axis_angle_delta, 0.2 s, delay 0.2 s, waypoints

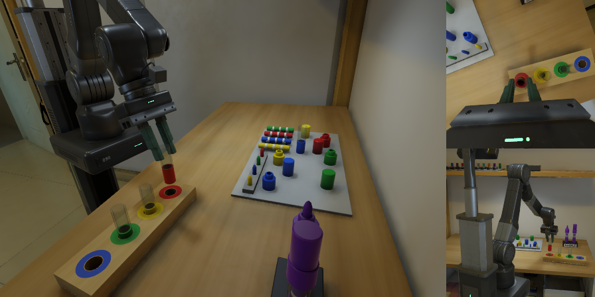R 550 -117 143, 35 0 -94, 0 -100 0, 25. Base. Camera 934 -409 370, -55 71 -44, 81 59 -5

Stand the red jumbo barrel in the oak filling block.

position: -0.3 -0.3 -1.3; rotation: -0.39 0.87 -0.29 0.1; gripper: 2.1
base: 0.0 0.1 -0.1
